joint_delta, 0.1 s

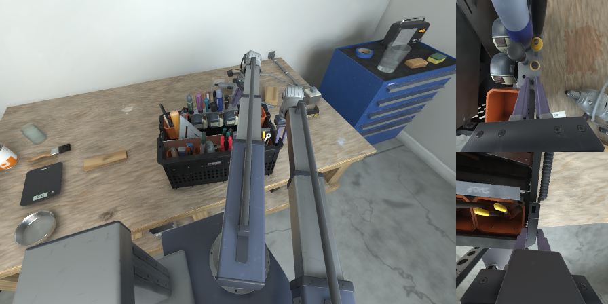R joints -64 206 234 0 -90 -16, 415 588 240, 0 0 -100, 99 -17 0, 21. L joints 65 191 191 -19 -98 -67, 302 882 254, -35 1 -94, 2 100 0, 9. Torso joints 610. Camera -15 75 934, 21 59 -78, 94 -33 0

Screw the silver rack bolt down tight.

R500500500499501500497 L497494494490530413491
